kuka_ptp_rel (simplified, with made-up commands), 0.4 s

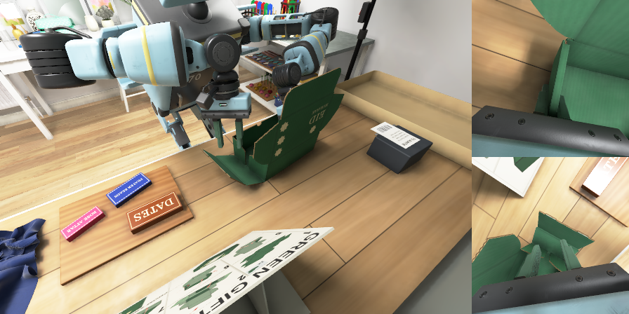R joints 148 38 -103 104 -85 87 -65, 548 -190 148, 22 -10 -97, -76 -64 -10, 39. L joints 134 30 -108 111 -115 71 -93, 557 107 24, 45 -1 -89, -2 -100 0, 9. Torso joints 294. Base. Camera 888 -439 503, -57 44 -69, 63 77 -2

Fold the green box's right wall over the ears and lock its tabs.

R: PTP_REL {A1 1.06, A2 8.70, A3 -1.06, A4 6.54, A5 -6.54, A6 -2.93, A7 -17.79}
R: GRIP(56.8)
L: GRIP(0.0)
